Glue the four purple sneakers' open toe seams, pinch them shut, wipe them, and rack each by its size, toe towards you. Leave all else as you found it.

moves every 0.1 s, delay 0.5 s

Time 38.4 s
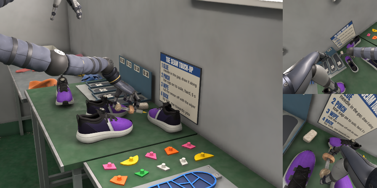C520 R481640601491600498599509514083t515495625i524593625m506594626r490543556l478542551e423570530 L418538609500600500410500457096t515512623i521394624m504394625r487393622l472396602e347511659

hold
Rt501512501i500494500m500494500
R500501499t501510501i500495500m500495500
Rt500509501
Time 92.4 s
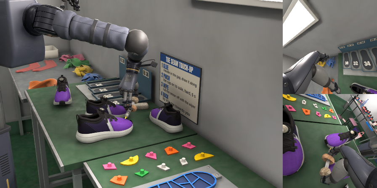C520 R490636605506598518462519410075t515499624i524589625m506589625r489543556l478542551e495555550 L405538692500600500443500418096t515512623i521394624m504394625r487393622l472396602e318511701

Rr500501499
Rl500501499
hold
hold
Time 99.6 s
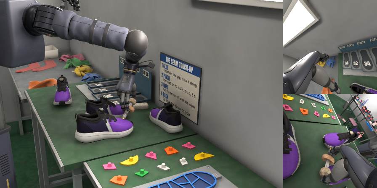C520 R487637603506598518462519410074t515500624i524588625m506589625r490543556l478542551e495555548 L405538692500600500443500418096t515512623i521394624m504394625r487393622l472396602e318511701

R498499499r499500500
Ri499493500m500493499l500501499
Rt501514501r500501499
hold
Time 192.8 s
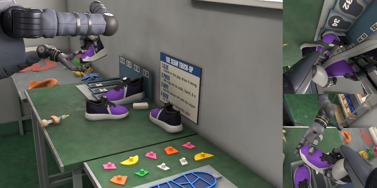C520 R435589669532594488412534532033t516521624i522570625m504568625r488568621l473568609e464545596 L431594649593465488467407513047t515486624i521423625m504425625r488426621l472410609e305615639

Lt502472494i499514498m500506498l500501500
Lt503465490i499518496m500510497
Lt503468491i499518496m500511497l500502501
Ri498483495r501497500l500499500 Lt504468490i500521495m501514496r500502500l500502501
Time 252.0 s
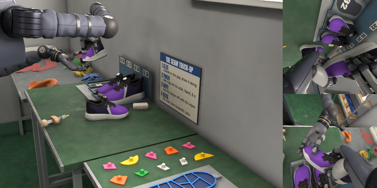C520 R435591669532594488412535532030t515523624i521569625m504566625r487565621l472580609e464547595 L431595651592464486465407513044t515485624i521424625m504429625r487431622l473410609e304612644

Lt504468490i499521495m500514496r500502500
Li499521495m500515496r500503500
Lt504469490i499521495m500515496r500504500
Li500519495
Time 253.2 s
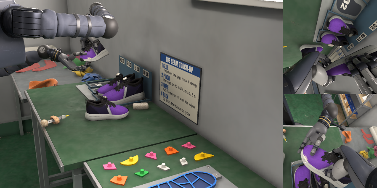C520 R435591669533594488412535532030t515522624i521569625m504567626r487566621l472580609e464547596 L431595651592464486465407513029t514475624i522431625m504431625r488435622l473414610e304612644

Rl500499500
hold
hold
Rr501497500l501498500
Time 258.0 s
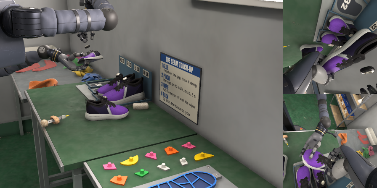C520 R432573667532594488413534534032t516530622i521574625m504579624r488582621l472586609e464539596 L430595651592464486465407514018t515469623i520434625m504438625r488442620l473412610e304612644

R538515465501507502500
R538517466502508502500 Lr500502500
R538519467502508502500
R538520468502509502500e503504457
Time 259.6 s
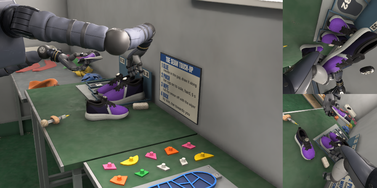C520 R494605616514598490439517578055t515512624i521582625m504582625r488582621l472585609e478550531 L431595651592464486465407514017t515469623i521435625m504438625r488443621l473412610e303612644

R492529533504513502500
R490522530503510502500
R491515523502507501500
R494510516502505500500
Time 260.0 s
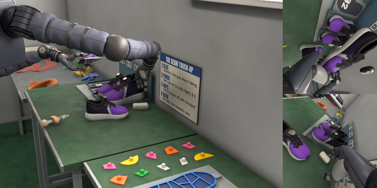C520 R502623619506600494461508592055t515512624i521582625m504582625r488583621l472585609e478557532 L431595651592464486465407514017t515469623i521435625m504438625r488443621l473412610e304612644

R497505508
hold
R499499500500500500500
hold
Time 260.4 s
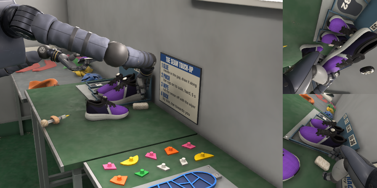C520 R500636632501600498480502598055t515512624i521582625m504582625r488583621l472585609e476564541 L431595651592464486465407514017t515469623i521435625m505438625r488443621l473412610e304613644

hold
R500506500
R500513500500501500500
R500519500
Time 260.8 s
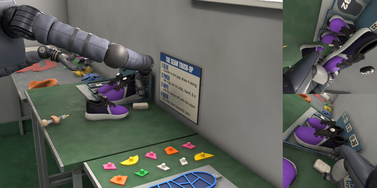C520 R498639637501600500484500599055t515512624i521582625m504582625r488583621l472585609e476566544 L431595651592464486465407514017t515469623i521435625m504438625r488443621l473412610e304613644

R500522501500501500500
R500521501500501500500
R500517500
R500513500
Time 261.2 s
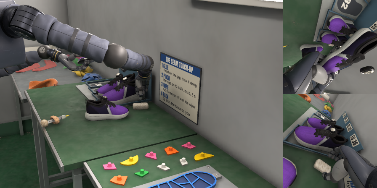C520 R498640637500600500485500599055t515512624i521582625m504582625r488583621l472585609e476567544 L431595651592464486465407514017t515469623i521435625m505438625r488443621l473412610e304613644

R499508500
R499504500
R500501499
hold
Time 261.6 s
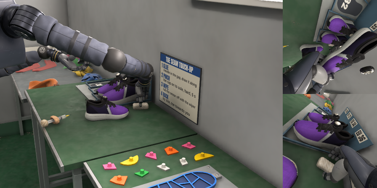C520 R498649637500600500486500599055t515512624i521582625m504582625r488583621l472585609e474571547 L431595651592464486465407514017t515469623i521435625m505438625r488443621l473412610e304613644

hold
Rt500505500i500496500m500496500r500496500l500494500
Rt500506500i500495500m500495500r500495500l500493500
Ri500495500m500495500r500495500l500494500
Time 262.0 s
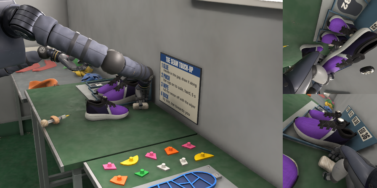C520 R498652637500600500486500599055t515512624i521582625m504582625r488583621l472585609e473573548 L431595651592464486465407514017t515469623i521435625m504438625r488443621l473412610e304613644

Rt500504500i500495500m500495500r500495500l500493500 Lt500475490r500502499
Rt500503500i500495500m500495500r500495500l500493500
Rt500503500i500495500m500495500r500495500l500494500
Rt500503500i500495500m500495500r500495500l500494500
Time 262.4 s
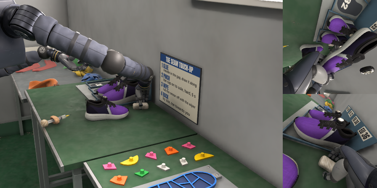C520 R498652637500600500486500599051t515514624i521580625m504581625r488581621l472582609e473573548 L431595651592464486465407514017t515469623i521435625m504438625r488443621l473412610e304613644

Rt500504500i500496500m500495500r500495500l500495500
Rt500504500i500495500m500495500r500495500l500495500
Rt500501500i500499500m500499500r500495500l501498500
Rt501511498i500495499m500498499r500499500
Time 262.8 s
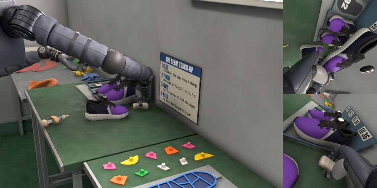C520 R498652637500600500486500599040t515519624i521574625m504574625r488574621l472573609e473573548 L431595651592464486465407514017t515469623i521435625m505438625r488443620l473412610e304613644

Rt501523494i500490497m500496498r500498499
Rt502530491i500486496m500493497r500497499
Lt499476491r500502499
Ri499484496m500491498l500498500
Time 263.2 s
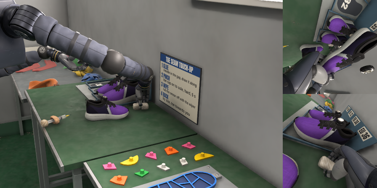C520 R498652637500600500486500599035t515520624i521570625m504570626r488570622l472568609e473573548 L431595651592464486465407514017t515469623i521435625m505438625r488444620l473412610e304613644

hold
hold
R500495500
R500490499
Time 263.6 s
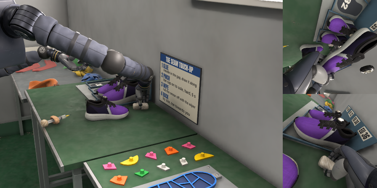C520 R498652637500600500486500599032t516522624i521570625m504570625r488569622l473567609e473573548 L431595651592464486465407514017t515469623i521435625m505438625r488444620l473412610e304613644

R502481496501498502500e505488493
R503473491502497503500
R504463488504495505500t500528492
R502457485505493507500 Lr501503499
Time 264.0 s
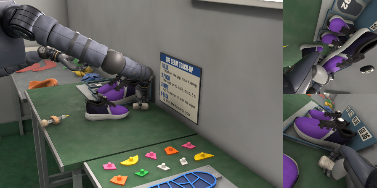C520 R498652637500600500486500599032t516523624i520570625m504569626r487569622l473565609e473573548 L431595651592464486465407514017t515469623i521435625m505439625r488444620l473412610e304613644

R498452485506492508500
R493451486506491509500
R486452491506491509500
R480452496506491509500
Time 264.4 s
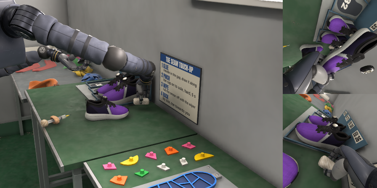C520 R499643635497600502483498599032t516523624i520570625m504569626r487569622l473565609e475569545 L431595651592464486465407514017t515469623i521435625m505439625r488444620l473412610e304612644

R474455501506491509500e502489492
R471457505506491508500e503488496
R466461509505492508500
R463463512504493508500t499528492r501496499
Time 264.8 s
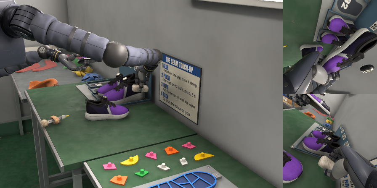C520 R497623629485598510472486595032t516523624i520570625m504569626r487569622l473565609e476563536 L431595651592464486465407514017t516469623i521435625m505439625r488444620l473412610e304613644

R461465514504493507500
R460467516505494506500
R459469518505494506500
R458471518504494506500 Lt497476491i499519493m500510496r500502499
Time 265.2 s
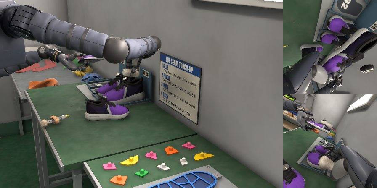C520 R485603630472595515462474589032t516523624i520570625m504569626r487569622l473565609e477558532 L431595651592464486465407514017t516469623i521435625m505439625r489444620l473412610e304613644

R458472519503495506500e502500516
R458474520503495505500e502499518
R462478519503496504500
R468482516503497504500
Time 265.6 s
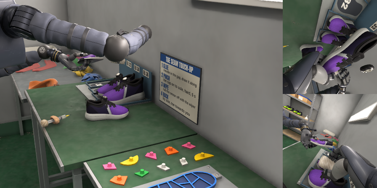C520 R468589636461590518457465583032t515522625i520569625m504569626r488569622l473565609e478557533 L431595651592464486465407514017t516469623i521435625m505439625r489445620l473412610e304613644

R477487511502498503500
R484491507502498502500
R492495503
hold
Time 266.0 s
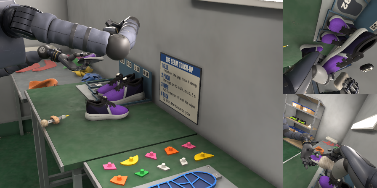C520 R450577645453586519453458578032t515522625i520569625m504569626r488569622l473565609e478557540 L431595651592464486465407514017t515469623i520435625m504439625r488445620l473412610e304613644

hold
hold
R500506497504502502500
R499514494508503504500
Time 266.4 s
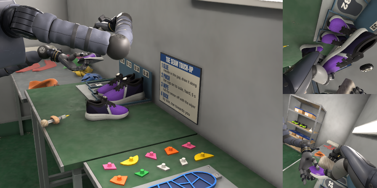C520 R440572649449584520452454575032t515522625i520569625m504569626r488569622l473565609e478558546 L431595651592464486465407514017t515469623i520435625m504439625r488445620l473412610e304612644

R499522489513505507500
R499527487517506508500
R498527488516506507500
R497523492513505506500
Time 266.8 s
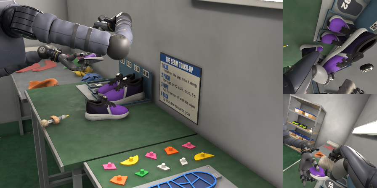C520 R440572649449584520453453575032t515522625i520569625m504569626r488569622l473565609e478558546 L431595651592464486465407514017t515469623i520435625m504439625r488445620l473412610e304612644

R495517498508503504500
R494511503
R495506504 Lt496476491i501520493
R496504502500500500500
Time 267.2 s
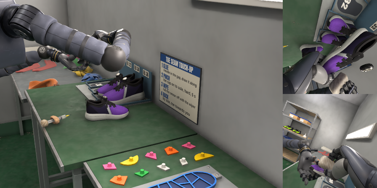C520 R440581646443572540464434566032t515522625i520569625m504569626r488569622l473565609e475567535 L431595651592464486465407514017t515469623i520435625m504439625r488445620l473412610e304612644

R493502497
R490501493
R488501490 Lt497474490i498517493m501509496l500499500
R490501491499499501500
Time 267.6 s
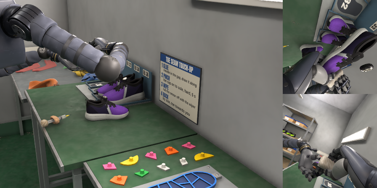C520 R438587645442565549470426561032t515522625i520569625m504569626r488569622l473565609e470575530 L431595651592464486465407514017t515469623i520435625m504439625r488445620l473412610e304612644

R497501498499498501500t503528491i500485496m501491497r500495499
R504502507
R510503514499498501500
R513503518
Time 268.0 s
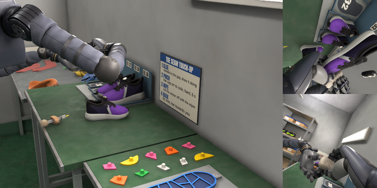C520 R435588644442565550470426561032t513522624i520569625m504570626r488570622l473565609e470575529 L430596651592464486466407514017t514470624i522436625m504439625r488444620l473412610e303612644

R513503517499499500500 Lt499475490
R509503512499499500500
R501501503500499500500
R494500494500499500500
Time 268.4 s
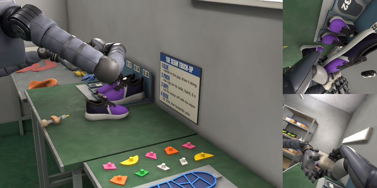C520 R435588644441564548469426560032t515523624i521570626m504570626r488570622l473565609e469576529 L430596651592464486466407514017t514470623i521436624m505439625r488444620l472412609e303612644

R488499486
R484499483499498501500
R485499484
R489500488
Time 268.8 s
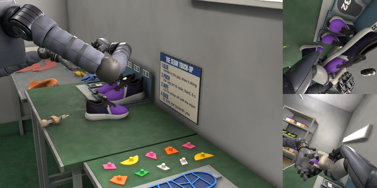C520 R440588650439565546469427561032t516523624i521570626m504570626r488569622l473565609e470578537 L430596652592464486466407514017t515469623i521436624m505439625r488444620l472412609e303612644

R496502497499498501500
R504503506
R510503514499498501500
R512504518
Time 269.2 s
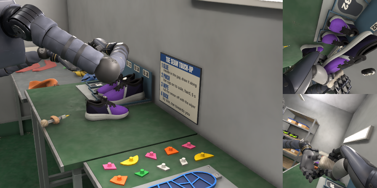C520 R436587645438564545468427560032t514523624i521570626m504570626r488570622l473565609e469577533 L430596651592464486466407514017t514470623i521436624m505439624r488444620l472412609e303612644

R511504517e502502521
R508503513499498500500
R502502503
R494500493500499501500
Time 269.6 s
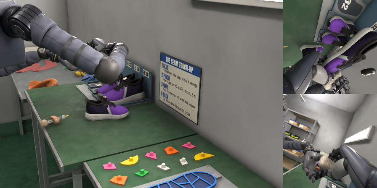C520 R436587644437564544467427560032t515523624i521570626m504570626r488570622l473565609e469577532 L430596651592464486466407514017t514469623i521436624m505439625r488444620l472412609e303612644

R488499486500499501500
R486499483
R489500488499499500500t503527492i500484495
hold
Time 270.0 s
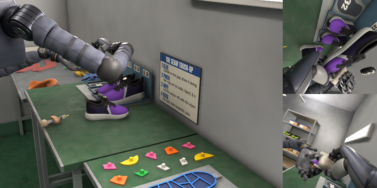C520 R440588650436564542467427560032t516523624i521570626m504570626r488570622l473565609e470578540 L430596652592464486466407514017t515469623i521435624m505439625r488444620l472412609e303612644

R497502499
R498502499
R497502498
R495501494
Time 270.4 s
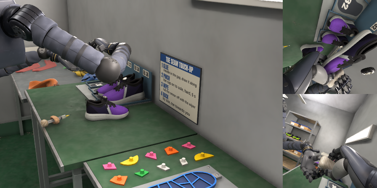C520 R437587645435564542467427560032t513523624i521570626m504570626r488571622l473565609e469578535 L430596651592464486466407514017t514469623i521435624m505439625r488445620l472412609e303612644

R493500491499498501500
R497501497
R503503507499498501500
R508504515t504527492r500495499
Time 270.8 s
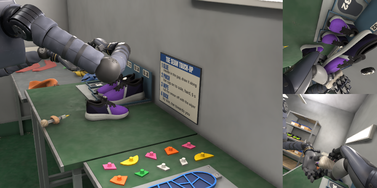C520 R436587645435564541466427560032t514523624i521570625m504570626r488571622l473565609e470577534 L430596651592464486466407514017t514469623i521435624m505439625r488445620l472412609e303612644

R511505519499499501500e501503522
R511505518499499500500 Lt499476491r500503498
R508504513499498500500
R501502502t499527492i499483495m500491497
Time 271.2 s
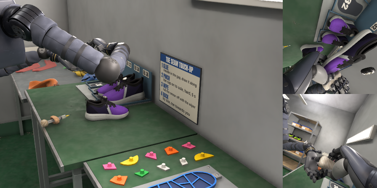C520 R435587643434564540466427559032t514523624i521570626m504570626r488570622l473565609e469577533 L430596651592464486466407514017t515469623i521435624m505439625r488445620l472412609e303612644

R494500493499499500500
R489499485
R486499481500498501500
R487499482 Li500519493m500509496r500501500
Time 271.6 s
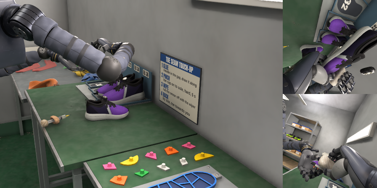C520 R439588649433563539466427559032t518523624i522570625m505569625r488568621l473565609e470578541 L431596652592464486466407514017t515469623i521435624m505439625r488444620l472412609e303612644

R490500486499498501500
R497502497
R503503507498498501500
R508505515e502501519
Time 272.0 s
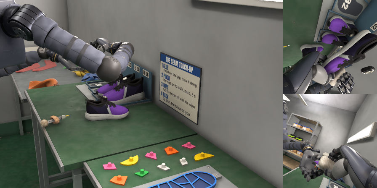C520 R438588647432564537465428559032t515523624i521570625m504570625r487570621l473565609e470578540 L430596651592464486466407514017t515469623i520435624m505439624r488445619l472411609e303612644

R510506519
R510505518499499500500
R507504513499498500500
R501503503
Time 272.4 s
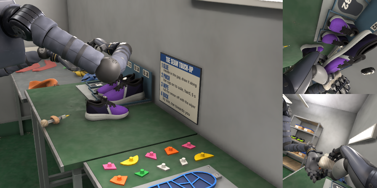C520 R436587643431563536464427559032t514523624i521570625m504570626r487570621l473565609e469578536 L430596651592464485466407514017t515469623i521435624m505439624r488445619l472412609e303612644

R495501493499499500500
R490499484t499527492
R487498480500498501500
R488499481
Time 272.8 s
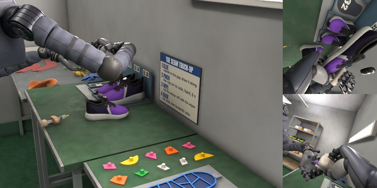C520 R440588650430563534464428559032t517523624i521570625m504569625r488569621l473565609e470579544 L431595652592464486466407514017t515469623i522435624m505439624r488444620l472412609e304613644

R491499486499498501500
R498498492
R504497498498499500500
R509491502498501498500t504527492e506489502
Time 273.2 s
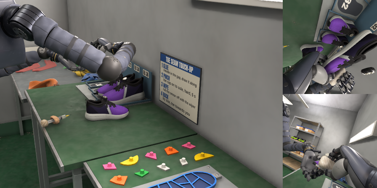C520 R438588647429563533463428559032t514523624i521570625m504570625r487570621l473565609e470578543 L430595651592464486466407514018t515470623i521435624m505439624r488445619l472412609e303613644

R510484505497502494500
R506474507495504488500
R500469509494505483500
R497471508494505484500
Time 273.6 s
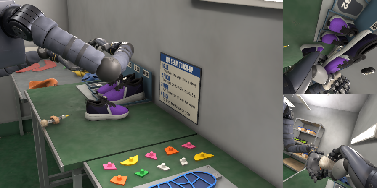C520 R436586642428562531462428558032t513523624i521569625m504570625r487571622l473565609e470578538 L430595651592464486466407514017t515470623i521435624m505439624r488445619l472412609e303613644

R498478506495504488500
R499488503498502493500
R500496500500501498500 Lt499474490i499518493m500509497
R500500499
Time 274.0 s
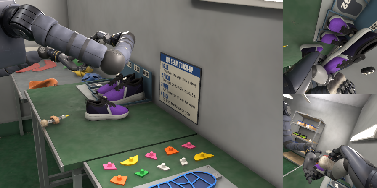C520 R440581644435570530458434563032t515522624i521569625m504569625r487569622l473565609e473571539 L431595651592464486465407514018t515470623i521435624m505439624r488445619l472412609e304612644

hold
hold
hold
R499500500
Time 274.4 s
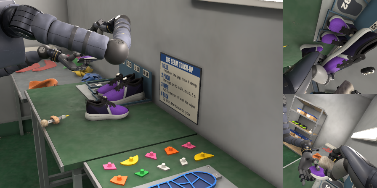C520 R439572647451583528450447569032t515522624i521569625m504569625r487569622l473565609e477562542 L430595651592463486465407514018t515470623i521435624m505439624r488445619l472412609e304612644

R499500500
R499500500
R499500500
hold
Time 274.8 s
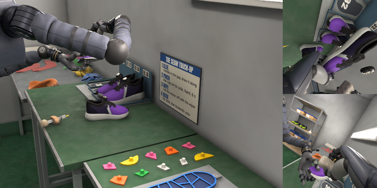C520 R440572647451582529451447569032t515522624i521569625m504569625r487569622l473565609e477562541 L431595651592464486465407514017t515470623i521435624m504439625r488445619l472412609e304612644

hold
R505503497499500499500
R511506494499501499500
R520511490498502498500
